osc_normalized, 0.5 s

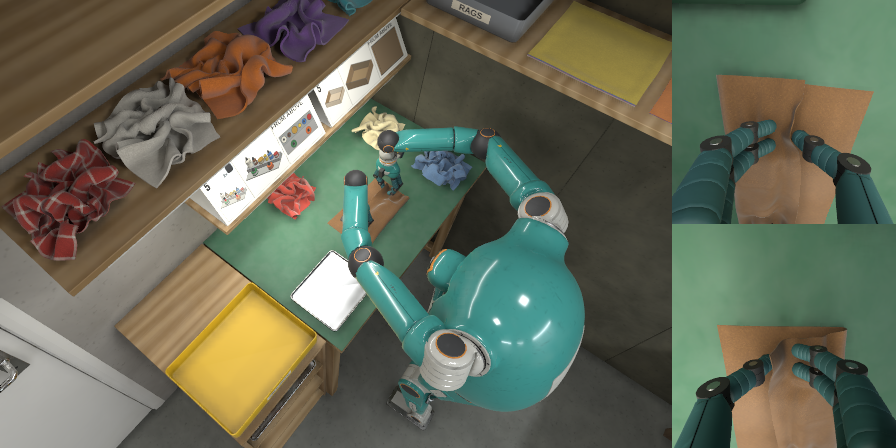R 513 -286 29, -11 0 -99, -99 0 11, 17, tips 0 -18 146, 12 16 147, -12 16 147. L 505 -100 32, -8 -3 -100, 100 1 -8, 17, tips 0 18 146, 12 -16 147, -12 -17 147. Base. Camera 65 607 1422, 31 -41 -86, -78 -62 1

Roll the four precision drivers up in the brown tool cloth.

[0.087, 0.010, 0.009, -0.002, -0.205, 0.001, 0.60, 0.000, -0.025, 0.002, 0.000, 0.027, 0.000, 0.000, 0.027, 0.001, 0.099, -0.005, 0.007, 0.037, -0.200, -0.002, 0.59, 0.000, 0.029, 0.001, 0.000, -0.028, -0.001, 0.000, -0.025, -0.001, 0.000, 0.000, 0.000]
